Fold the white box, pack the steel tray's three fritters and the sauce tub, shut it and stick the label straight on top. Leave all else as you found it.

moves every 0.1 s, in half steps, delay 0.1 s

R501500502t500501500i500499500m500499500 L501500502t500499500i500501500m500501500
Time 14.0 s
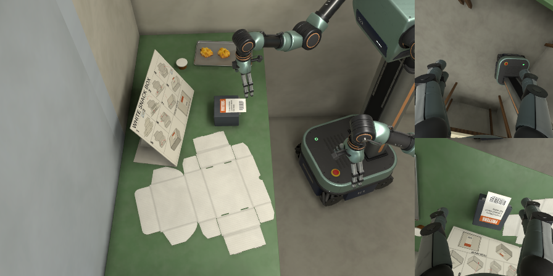C556 R518852555500600500529500404126t500425646i512574647m488574647e586821586 L603840439500600500471500596126t500575645i512426647m488426647e676812441

R495500504495504504500t500503501i500498501m500498501 L489502512500500506500t500497501i500503501m500503501
R484498508489510510500t500510503i500493502m500493502 L469504527502502518500t500490504i500508503m500508503
R477498512485514513500t500503500i500499500m500499500 L454506540502504525500t500497500i500501500m500501500
R475496515484516516500t500509502i500493502m500493502 L448504547501504523500t500491502i500507502m500507502
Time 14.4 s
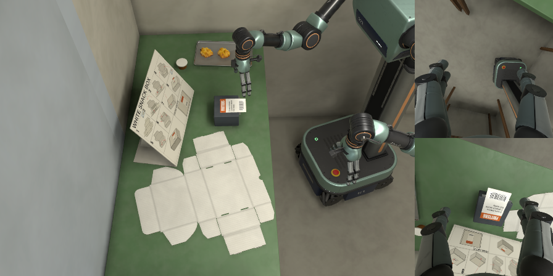C556 R516851555495600495525496403121t500431647i512570648m488570648e586822587 L598840442492600501472497596122t500569648i512430648m488430648e676813441

R477496514484516514500t500499498i500499499m500499499 L446504545501504521500t500502498i500500499m500500499
R475496515485516513500t500500498 L444504546501504521500t500500498i500501498m500501498
R477494514485514513500t500499498i500500498m500500498 L445504544500504519500t500501498i500500498m500500498
R479492513485514513500t500503499i500498499m500498499 L445502544500504519500t500497499i500503499m500503499
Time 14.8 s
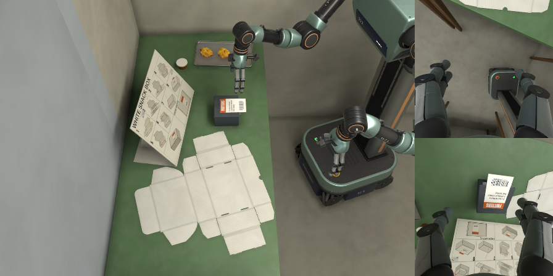C556 R510850558484598485514488402117t500433646i512567647m488567647e587825592 L586841452477597502476492597118t500568646i512433647m488433647e669823448

R480492515485516511500i500497499m500497499 L446502545502504518500t500496500i500504500m500504500
R480494515483516512500t500504500i500496500m500496500 L446502545502502520500t500496500i500505500m500505500
R480492515483514512500i500495500m500495500 L446504545502502520500i500504500m500504500
R482490515485514511500t500503500i500495500m500495500 L447504545500502519500t500497500i500504500m500504500
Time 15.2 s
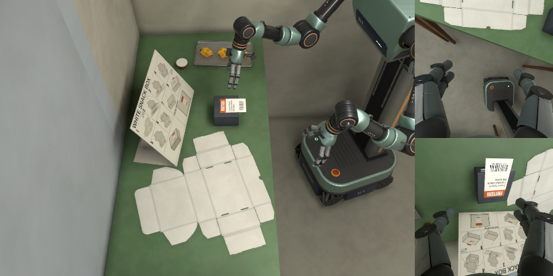C556 R505848560474593476505477403109t500437646i512563647m488563647e587829597 L574841461464593504479488597109t500563646i512438647m488438647e660833459

R482490515485516511500i500495500m500495500 L447504545500504519500t500493500i500504500m500504500
R482492515484514509500t500503500i500495500m500495500 L447502545502502518500t500497500i500504500m500504500
R482492516484514509500t500508500i500495500m500495500 L446502545502502518500t500493500i500504500m500504500
R482490516485514511500t500503500i500495500m500495500 L446502545500502519500t500498500i500505500m500505500
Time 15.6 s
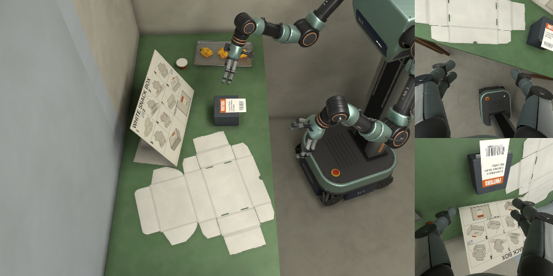C556 R500846563464588470497466406099t500441646i512557647m488557647e588832602 L562842470452588506483484597099t500558646i512442647m488442647e652840473

R482490516485516511500t500508500i500495500m500495500 L446502545500502519500t500493500i500505500m500505500
R484490516484514509500t500502500i500495500m500495500 L447502545502502518500t500498500i500505500m500505500
R484490516484514509500t500507500i500495500m500495500 L447502545502502518500t500493500i500505500m500505500
R484490516486514509500t500502500i500495500m500495500 L447502545499502517500t500499500i500505500m500505500
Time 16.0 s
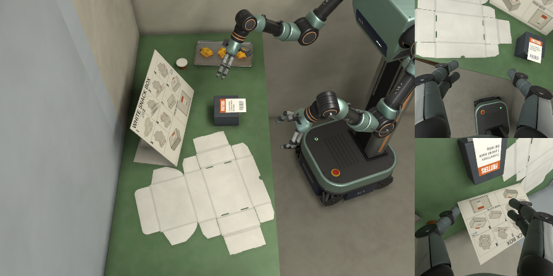C556 R496844566455582465490456410088t500447646i512552647m488552647e589834607 L551842479442581507486482597088t500553646i512447647m488447647e645845488

R484490516485516511500t500507500i500495500m500495500 L446504547499500517500t500493500i500505500m500505500
R482490516485516511500t500502500i500495500m500495500 L448502547500500519500t500498500i500505500m500505500
R484490514484514509500t500507500i500495500m500495500 L448502547500500519500t500492499i500505500m500505500
R484488514484514509500t500502500i500495500m500495500 L449500544499500517500t500499499i500505500m500505500
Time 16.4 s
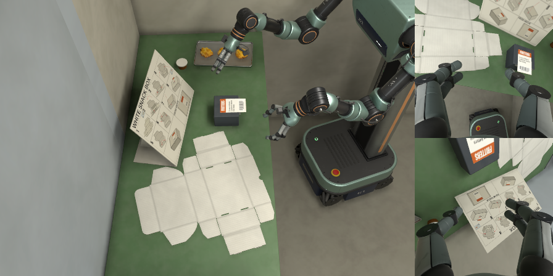C556 R492841569444574462484445418076t500452646i512545647m488545647e591837611 L537842490431572508490480597077t500548646i512454647m488454647e640846503

R489492512488510508500t500502500 L465502533499500511500t500499500i500504500m500504500
Rt500502500 L484500516t500499500
Rt500503500 L499500503i500502500m500502500
Rt500504500i500496500m500496500 Lt500492500i500506500m500506500
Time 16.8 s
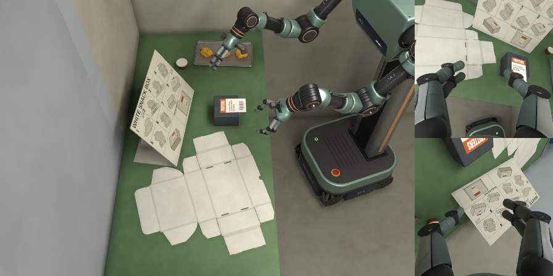C556 R489840571439568460482439423068t500456646i512541647m488541647e592838615 L531842495427568507491480598070t500545645i512458647m488458647e637845513

R502500499t500500499i500499500m500499500 Lt500499500i500501500m500501500
Rt500501500 Lt500499500i500499500m500499500
Ri500501500m500501500 Lt500501500
Ri500501500m500501500 L504502501
hold
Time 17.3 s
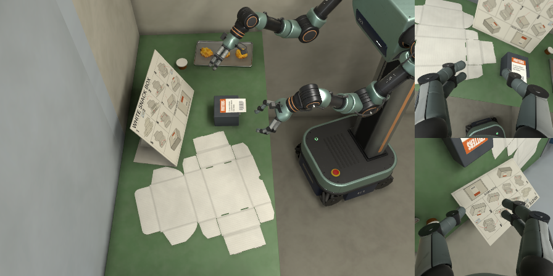C556 R489840571439568460482439423065t500458645i512540647m488540647e592838615 L531842495427568507491480598065t500542645i512460647m488460647e637845513

hold
hold
Rt500499500
L503500501 B502505499
B505513497
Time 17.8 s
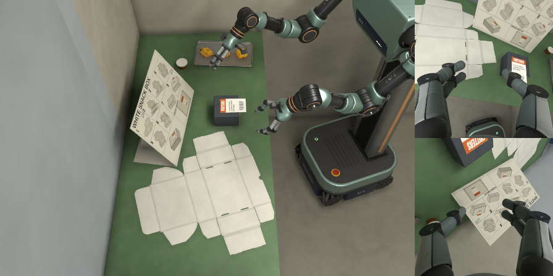C556 R489840571439568460482439423065t500458646i512540647m488540647e592838615 L531842495427568507491480598066t500542645i512459647m488459647e637845513

B508522495
B511530493
L503502495501502502500 B514538491
B517545489
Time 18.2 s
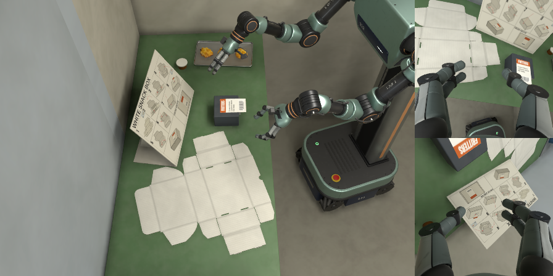C556 R489840563438568461481439423065t500458646i512540647m488540647e592838607 L529842487427568509493480598066t500542645i512459647m488459647e636845505

B519551488
B520556487
L501500497 B522560486
B524564485
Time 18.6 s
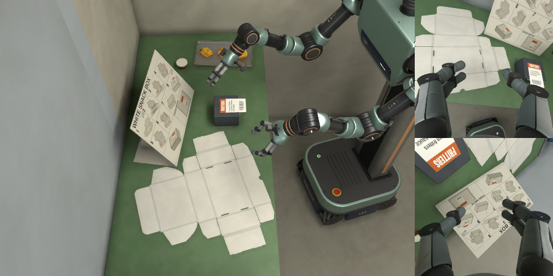C556 R487840546437568463478439424065t500458646i512540647m488540647e592838588 L525842469427567512497480598066t500542645i512459647m488459647e633845484

B524564485
B525568484
B525567484
B525566485
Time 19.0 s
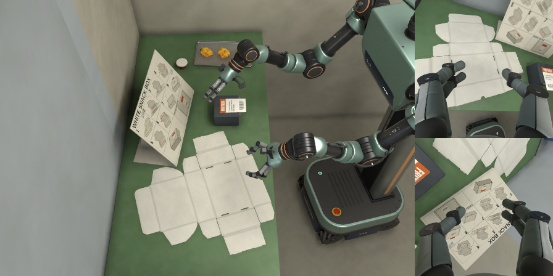C556 R484840528436568466475439425065t500458646i512540647m488540647e591838562 L519842448427567515501480598066t500542645i512459647m488459647e627845456

B524563486
B522558487
B520554487
B518550488
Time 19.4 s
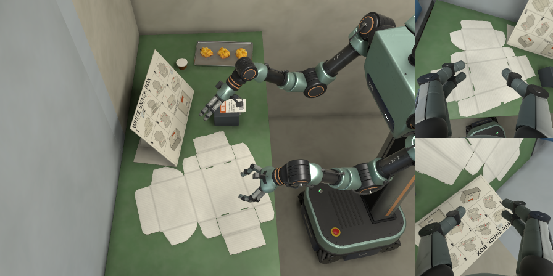C556 R480840506434569469471439426066t500458646i512540647m488540647e588838536 L511842426428567518505479598066t500542645i512459647m488459647e619845429

B516542490
B513534492
B510528493
B507519495
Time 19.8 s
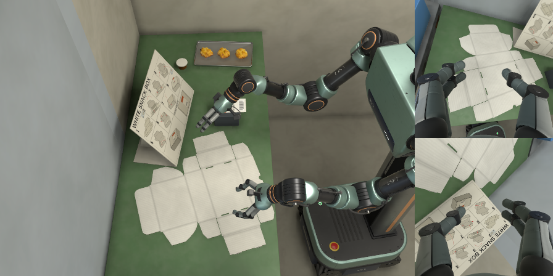C556 R477840491433569471469439427066t500458646i512540647m488540647e586838519 L505842410429567520509480597066t500542645i512459647m488459647e614845411

B504511498
hold
hold
hold
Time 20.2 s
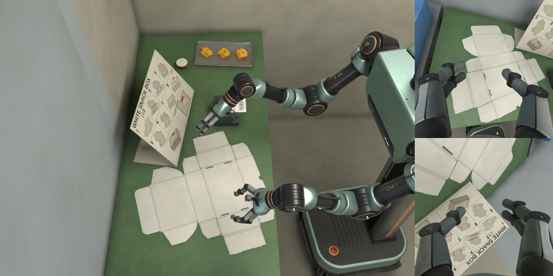C556 R476840488433568471469439427066t500458646i512540647m488540647e585838514 L504842406429567521509480597066t500542645i512459647m488459647e612845405

hold
hold
hold
hold
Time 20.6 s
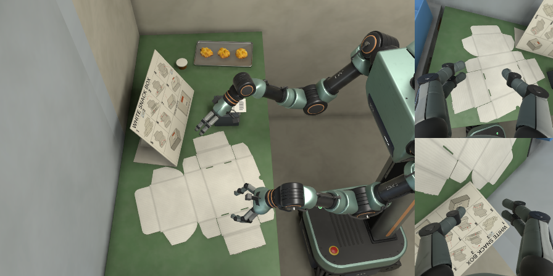C556 R476840489433568471469439427066t500458646i512540647m488540647e585838514 L504842407429567521509480597066t500542645i512459647m488459647e612845406

hold
R502504499 L502504499
R502514499e500514500 L502516499e500514500
R502532499e500532500 L502532499e498532501
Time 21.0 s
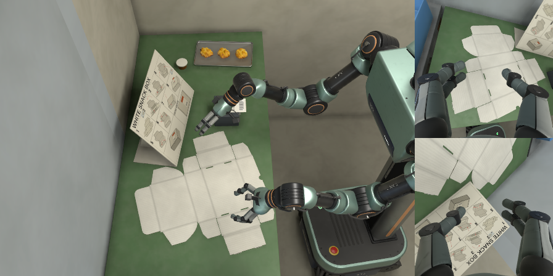C556 R476840489433568471469439427066t500458646i512540647m488540647e585838514 L504842407429567521509480597066t500542645i512459647m488459647e612845406

R503546501e500544500 L503546501e500544500
R501554502e503548501 L501554502e504546501
R502550499e503544501 L502552499e504544499
R502546499e502542499 L502546499e502542499
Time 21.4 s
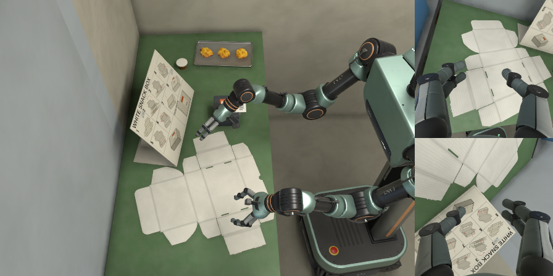C556 R476849489433568471469439427066t500458646i512540647m488540647e585846514 L504851407429567521509480597066t500542645i512459647m488459647e613853406

R502538499e500540500 L502538499e498540501
R503540501e500542500 L503540501e498542501
R503536501e496540499 L503536501e496542499
R502524499e494532500 L502524499e494532500
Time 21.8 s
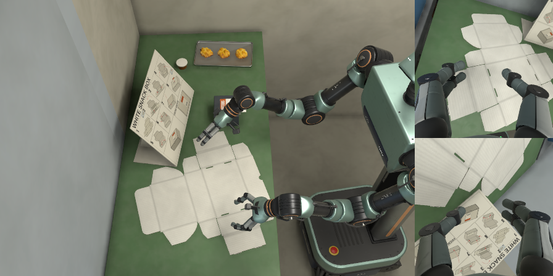C556 R476859489433568471469439427066t500458646i512540647m488540647e586855514 L504861407429567521509480597066t500542645i512459647m488459647e613862406

hold
hold
hold
hold
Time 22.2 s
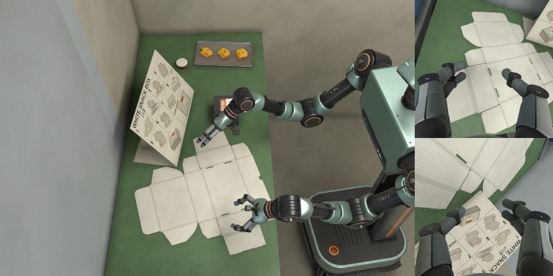C556 R476861489433568471469439427066t500458646i512540647m488540647e585859514 L504863407429567521509480598066t500542645i512459647m488459647e612866406

hold
hold
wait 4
R483520499 L483522499
R461542498 L463542497
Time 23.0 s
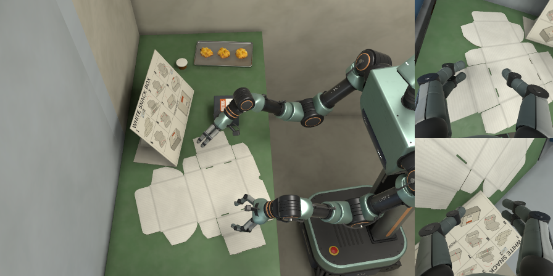C556 R476861489433568471469439427066t500458646i512540647m488540647e585859514 L504863407429567521509480598066t500542645i512459647m488459647e612866406

R446558497498502501500 L449558494498498501500
R444562497 L447562492
R449562498499502503500 L450562495498496501500
R453558497 L453560497
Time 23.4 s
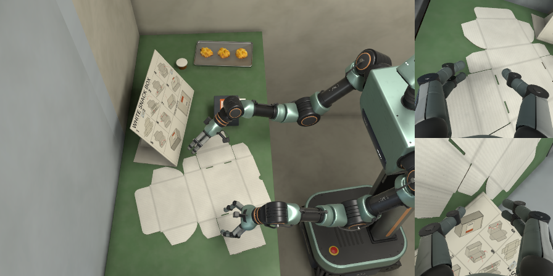C556 R465873488433568471468438428066t500458646i512540647m488540647e581856513 L493875406429567519508481598066t500542645i512459647m488459647e609865403

R459552497499502503500 L460556499499498503500
R468548498 L470552497499498503500
R487542500 L487542500
R503534501 L501534502
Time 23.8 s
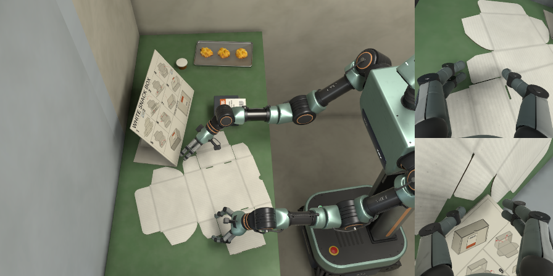C556 R456884488432567471468437429066t500458646i512540647m488540647e576851512 L485887405428567518507481598066t500542645i512459647m488459647e605863402

R508520499 L507520502
hold
hold
R517510494t500496500 L513510513
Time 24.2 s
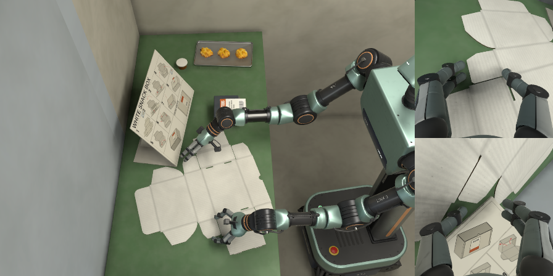C556 R457887488431567472469437429062t500461645i512540647m488540647e576852512 L485889405427566517507482598065t500542645i512459647m488460646e605863402

R531508492t500495500 L524510522501500497500
R535508491 L531510517
R530506488t500493501 L530510503
R530506482t500493501 L530510488
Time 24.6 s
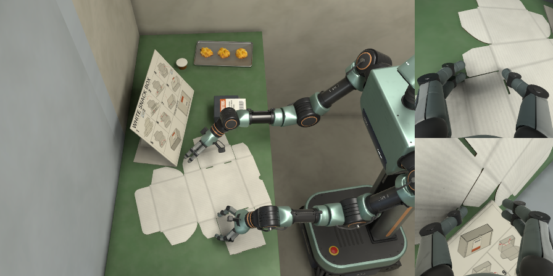C556 R462887487431567472469437429062t500461645i512540647m488540647e580855512 L489889408427566517507483598066t500542645i512459647m488459646e608865405

R538508475t500493501 L534510476
R546510468t500493500 L542508467
R551510464497502499500 L545508464501502497500m500496501
R554512465497504497500 L543508465501504497500
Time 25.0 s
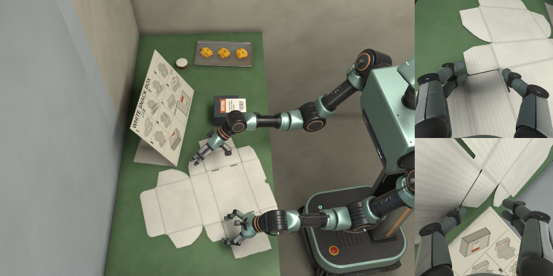C556 R469886482431566472469437429065t500459645i512540647m488540647e586860509 L495889403427566517507483598064t500542645i512459647m488462646e614867402

R555512469497506497500 L540508468501506497500m500494501
R555512482499506496500 L538508481501506497500
R551512496499506498500t500493501 L535508492501504497500m500494501
R546510506 L532510502501504497500m500494500
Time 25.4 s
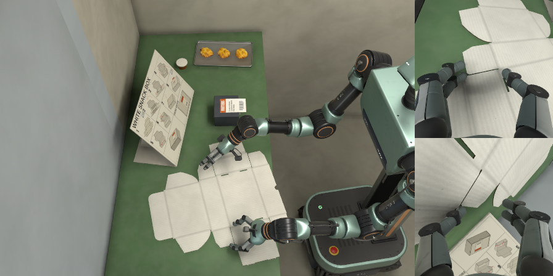C556 R479886477430566474466437430064t500459645i512540647m488540647e595864503 L503889398428566520511483598065t500542645i512459647m488460647e620870396

R541510510497504497500 L529510505501504497500
R534510508499504496500 L525510506
R527510506t500491500 L523510505
R518510503499502498500
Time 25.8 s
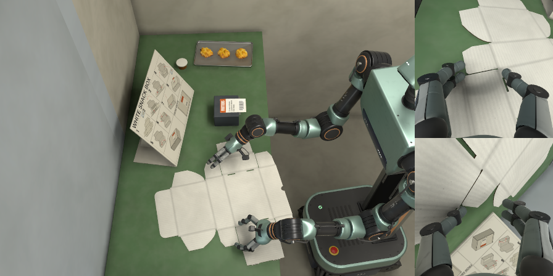C556 R486886478429567476464437431064t500460646i512540647m488540647e603868502 L507889398428566521513483598067t500542645i512459647m488457647e625871395

hold
Rt500491500 Lm500499500
Rt500490500
B499501499
Lm500500501 B495507491
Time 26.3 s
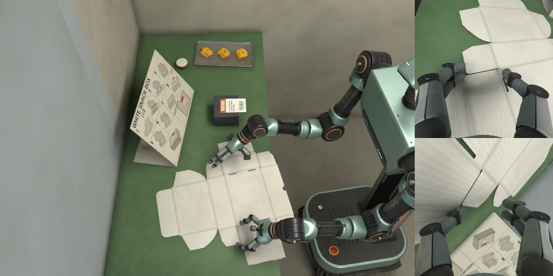C556 R487886478429566476464437431064t500459646i512540647m488540647e604868502 L508889399428566521513483598067t500542645i512459647m488457646e626872396

L507510502 B487519477
Rt500489499 Lm500502501 B478533461
R510510499 Lm500505501 B472543451
Rt500488500 Lm500506500 B471545449
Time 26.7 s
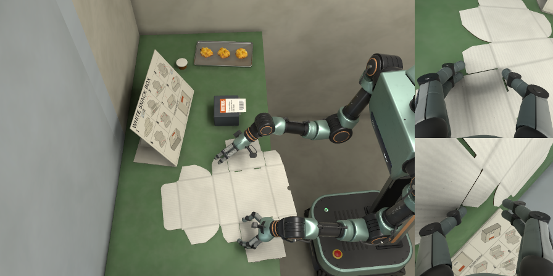C556 R496886484427566482459437434064t500459645i512540647m488540647e613868499 L511889402430566526521484597068t500542645i512459647m488454647e628872391

Lm500506500 B473541453
Lm500506500 B480530464
Lm500505500 B489516479
Lm500505500
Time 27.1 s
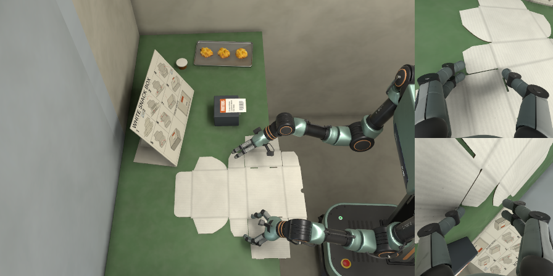C556 R513886488426566491451437440067t500456645i512540647m488540647e631868488 L518889405434566535533483593066t500542645i512459647m488458647e632872380

Rt500492500
hold
hold
hold
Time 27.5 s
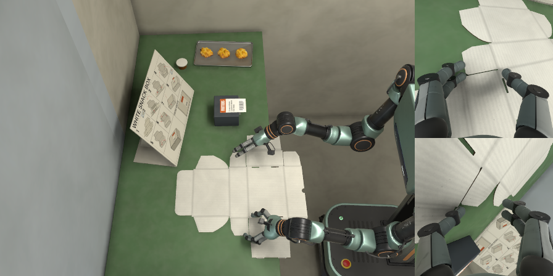C556 R513886489426567491450437440066t500457645i512540647m488540647e632868488 L517889406434567535533483593065t500542645i512459647m488459646e632872379

Rt500492501
hold
hold
R489492506497500499500t500493500 L489488497509500495500m500502501
R484482509493502498500 L477476495518498490500
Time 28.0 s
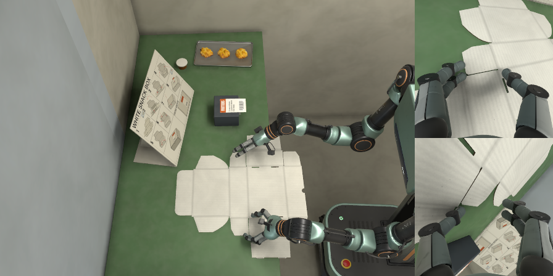C556 R513886489426567491450437440066t500457646i512540647m488540647e632868488 L517889406434567535533483593065t500542645i512459647m488460646e632872379

R491476505486504496500t500497500 L462476494525496487500m500500501
R511476494477506495500t500503500i500497500m500497500 L461484492530496484500m500498500
R528482484472506492500t500506500 L458486489534496482500m500498499
R539494477468508492500t500509500i500495500m500495500 L458490489534496480500
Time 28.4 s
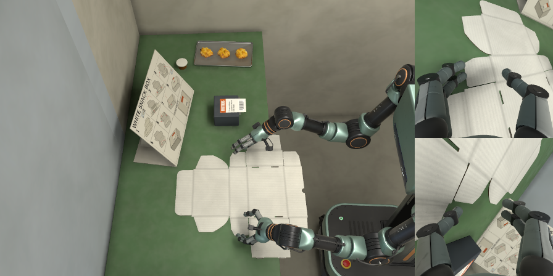C556 R512881489428568486446432450069t500453646i512539647m488539647e629867491 L509884405440565547527462588065t500542645i512459647m488460647e622869372

R542502474465508490500t500503500i500497500m500497500 L457492491534494480500
R544506473465508489500t500510499i500491499m500491499 L459494490532494481500t500497500i500503500m500502500
R546506472465508489500t500505500i500496500m500496500 L459496490532494483500t500495500i500504500m500504500
R547506472465508489500t500505500i500496500m500496500 L459496490532492483500t500498500i500502500m500502500
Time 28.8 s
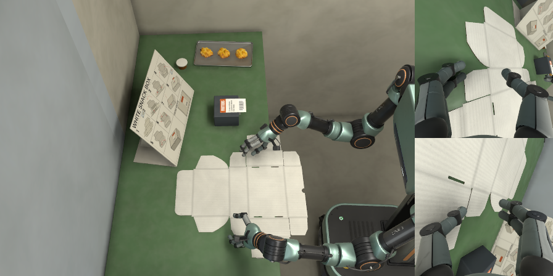C556 R521881483432568472438427472053t500462645i512533646m488533646e634869492 L500883403448560560517438577063t500540646i512460647m488460647e610862366

R546508472467508488500t500505500 L461498492532492481500t500493499i500505499m500505499
R546510472466508486500t500506500i500496500m500496500 L463500491532492481500t500501500i500501500m500500501
R546510472466508486500t500514497i500489498m500489498 L463502491530492482500i500499500m500499500
R547510472464508487500t500505500i500496500m500496500 L464504493530490482500
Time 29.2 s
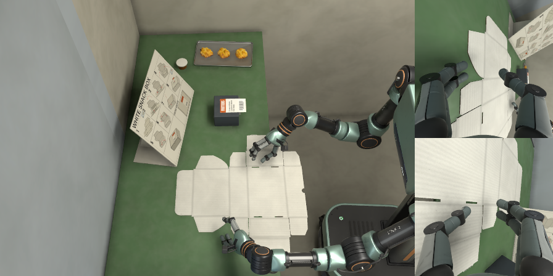C556 R531883476436566460430429495043t500469645i512529646m488529646e641872493 L491882401452552571503420560057t500537645i512464646m488463647e600854364

R546508472465508489500t500503500i500498500m500498500 L470506493528490484500i500499500
R547508472467508488500t500507499i500494499m500494499 L475508494523492486500
R549510471466508486500t500501500i500499500m500499500 L484506495514494491500
R547510472466508486500t500508498i500494499m500494499
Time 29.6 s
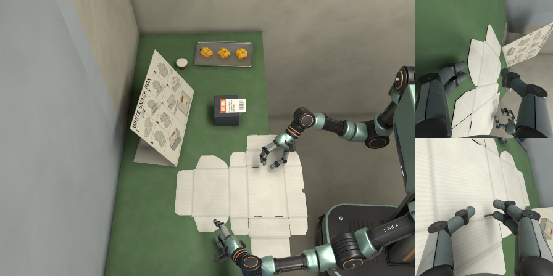C556 R541884470439560448424437516028t500478644i512522645m488522645e650874493 L485883400453543577490411544060t500539645i512462646m488462646e591845364

R546512472466508486500t500499501i500501501m500501501
R546510472466508486500t500506498i500495499m500495499
R547512472465508484500t500499502i500500501m500500501
R547512472465508484500t500501500i500499500m500499500
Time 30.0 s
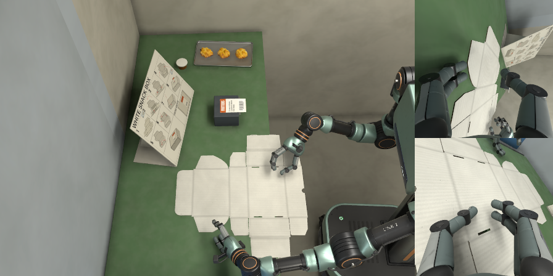C556 R549886465442553439420450533024t500480644i512521646m488521646e660874493 L485883400452543577489410543060t500539645i512462646m488462646e590843364

R546512472466508486500t500509497i500493498m500493498
R542512475468508485500t500503501i500497501m500497501
R537516479470508487500i500498501m500498501
R528518484475506489500t500496502i500502501m500502501
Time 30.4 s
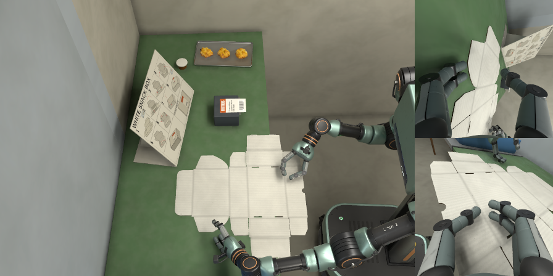C556 R560888458443542429418472550014t500485644i512516646m488516646e670874492 L485883400452543577489410543060t500539645i512462646m488462646e590843364

R516522491485504492500t500509497i500492498m500492498
R505522496492502496500t500501500i500498500m500498500
R502522499t500505498i500497499m500497499
R503524501t500496502i500502501m500502501
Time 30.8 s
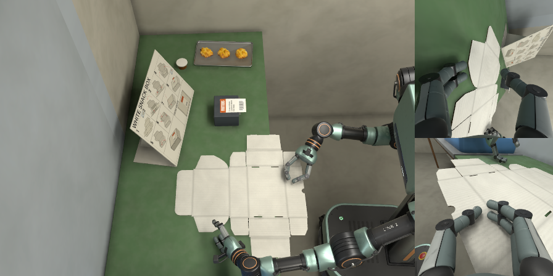C556 R562892456443537427418481555009t500487644i512513645m488513645e675874491 L485883400452543577489410543060t500539645i512462646m488462646e590843364

Rm500502502
R500508500m500502502
R500502500
Rm500503501
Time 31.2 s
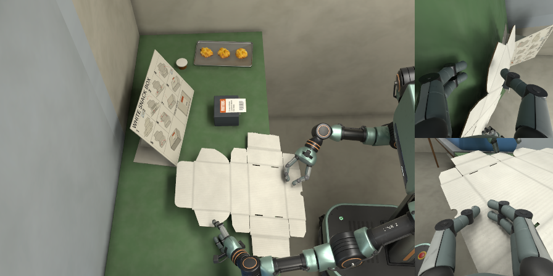C556 R562895456443538427418481554013t500484645i512515646m488514646e675874491 L485883400452543577489410543060t500539645i512462646m488462646e590843364

L503500503
L503500522503500501500
L504502545505502503500
L502502558507502502500
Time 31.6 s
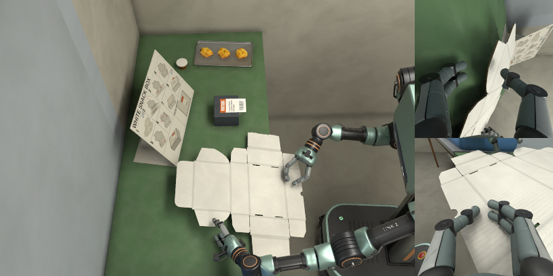C556 R562895456443538427418481554013t500484645i512515646m488514647e675874491 L485883403452542577490410542060t500539645i512462646m488462646e590844365

Rm500503501 L503502560507502502500
L502500558507504502500
R500498500 L504502558505506503500
R500486500499500503500 L501502554503510503500
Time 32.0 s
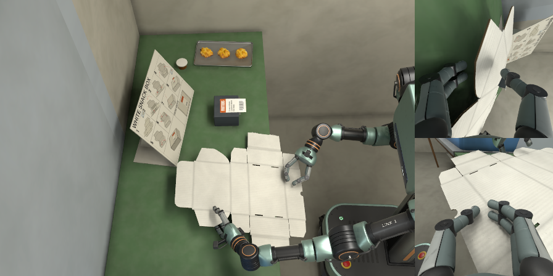C556 R562895456443538427418481554013t500484645i512515646m488515647e675874491 L485883416454537581492408538060t500539645i512462646m488462646e590844370

R496474501499502504500 L500500544499514503500
R483474499500504506500 L502500527499512503500
R463478497499506511500m500499499
R434488497501510515500
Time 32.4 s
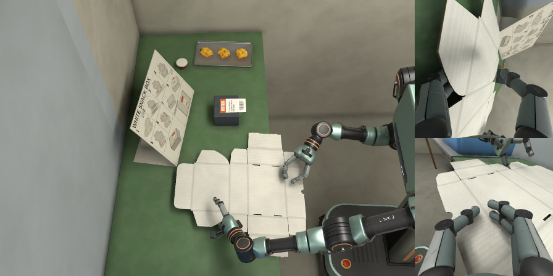C556 R559890456440535428420478556014t500484645i512515646m488517647e674874491 L485883423460536584497408538060t500539645i512462646m488463646e585837375

R411498498501512516500
R411508498503512514500m500499500 L500500500m500499501
R428516499503512509500
R462522500502508499500
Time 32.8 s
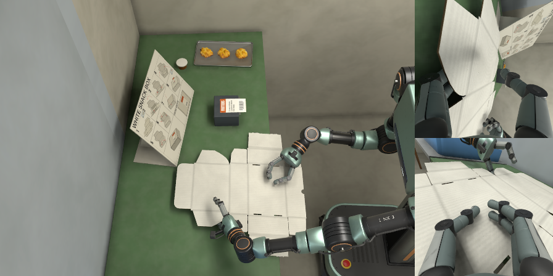C556 R542890456431529434427470562014t500484645i512515646m488515647e662874487 L485883423460536584496408538060t500539645i512462646m488463647e584837375

R487526500501504491500 L504498499501500502500m500498500
R500520500 L509494497507502515500
L515488495513506527500
Rm500501501 L517484494517508532500m500501500
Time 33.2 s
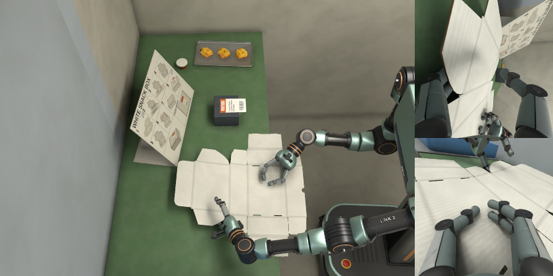C556 R538892456430531436429471564013t500484645i512515646m488514646e658874486 L486882423458531586503406535062t500539645i512461647m488460647e585839375

R504514501 L519482494518508534500m500502499
L521482493516508535500i500502500m500503499
Rm500502501 L522480495514508535500i500503500m500504499
L523480499510508537500m500505500
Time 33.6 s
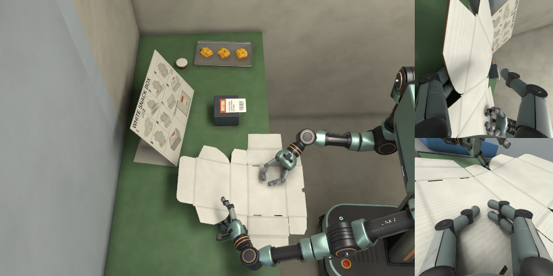C556 R538892456430531436429471564013t500484645i512515646m488514646e658874486 L490878422459510591529407523063t500539646i512460647m488459647e588842372

L523480501506508536500i500504500
L527480504502510537500i500505500m500505500
Rm500503502 L530480507497512537500m500506499
L528480510492514532500i500505500
